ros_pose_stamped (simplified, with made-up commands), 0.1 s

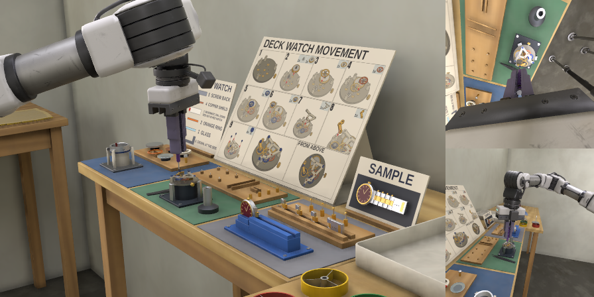R 651 211 941, 1 0 -100, -69 -73 0, 8. Base. Camera 369 -1132 1281, 26 93 -25, 96 -28 -5
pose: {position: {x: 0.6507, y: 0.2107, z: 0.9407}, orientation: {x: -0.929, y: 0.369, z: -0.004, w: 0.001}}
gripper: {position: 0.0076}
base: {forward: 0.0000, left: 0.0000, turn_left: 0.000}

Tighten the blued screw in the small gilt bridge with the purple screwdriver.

pose: {position: {x: 0.6510, y: 0.2103, z: 0.9402}, orientation: {x: -0.832, y: 0.555, z: -0.004, w: 0.000}}
gripper: {position: 0.0004}
